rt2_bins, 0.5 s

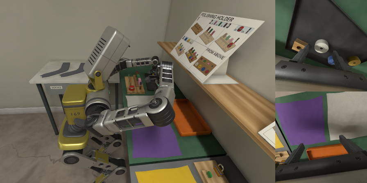R 394 -86 185, 0 0 -100, 0 100 0, 110. L 575 382 55, 30 6 -95, -19 98 0, 73. Base. Camera 95 -673 661, 22 80 -55, 97 -22 8

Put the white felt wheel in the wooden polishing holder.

0 128 128 128 128 128 128 0 136 131 105 126 127 126 86 128 128 128
